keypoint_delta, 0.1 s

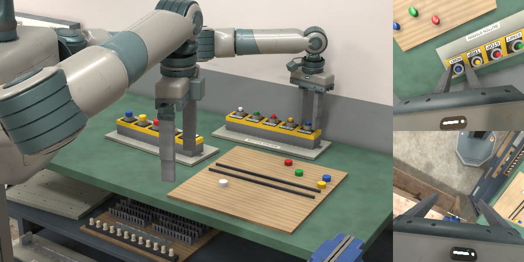R -34 509 1100, 0 100 0, 25 0 97, 128. L 339 740 1852, 0 100 0, -69 0 73, 39. Base. Camera 820, 0 38 92, 100 0 0

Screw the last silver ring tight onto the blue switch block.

R500500500500500500500500500 L500500500482499469516500530 B500500500
